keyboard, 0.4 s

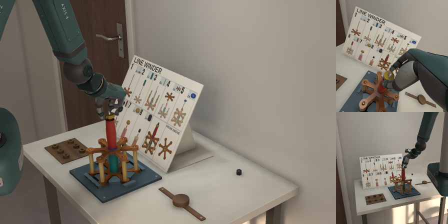R -189 563 1293, -17 93 31, 85 -2 53, 19, tips 15 23 125, 15 69 125, 7 45 63. Camera 1538, -1 40 92, 100 3 0

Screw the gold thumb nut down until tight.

> a2 r1 w1 k17 q37 l24 thumb 0 -1 0 middle 0 0 2
